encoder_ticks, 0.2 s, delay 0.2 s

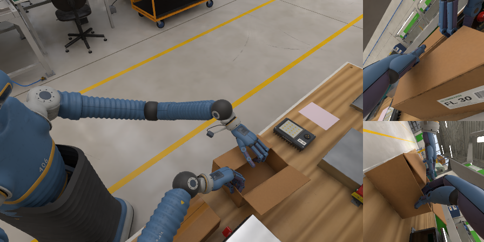R joints 104 35 -94 103 39 -48 43, 876 -23 90, 52 -3 -85, 66 65 38, 2, tips 15 33 144, 23 50 142, 6 51 142, -11 53 138. L joints 66 25 -32 87 56 -65 -5, 949 123 78, 30 -24 -92, -71 59 -38, 0, tips 73 -110 90, 22 -80 120, 5 -84 128, -13 -78 122. Torso joints 238. Camera 752 -409 922, -9 64 -76, 99 10 -4
3228,2452,976,3219,2491,1500,2537,2,15,33,144,23,50,142,6,51,142,-11,53,138,2801,2331,1679,3033,2688,1312,1989,0,73,-110,90,22,-80,120,5,-84,128,-13,-78,122,238

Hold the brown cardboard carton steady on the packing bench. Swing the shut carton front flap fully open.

3227,2451,976,3219,2490,1500,2538,0,16,43,143,21,44,140,6,48,141,-10,50,137,2819,2345,1699,3058,2702,1290,2006,0,73,-110,90,22,-80,120,5,-84,128,-13,-78,121,237
